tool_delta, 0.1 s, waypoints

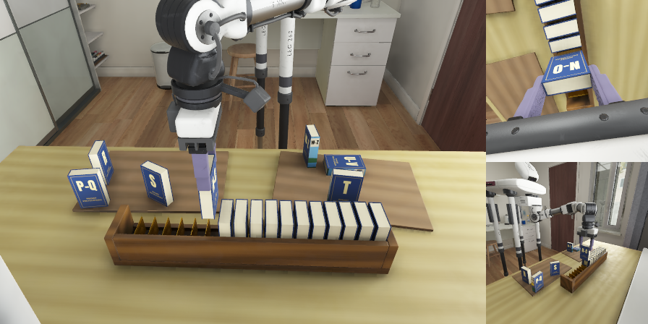R -64 321 422, 0 100 0, -5 1 -100, 60. Base. Camera 1259, -1 59 81, 100 2 0

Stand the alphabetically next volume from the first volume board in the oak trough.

R501500530500500501493 B500500500
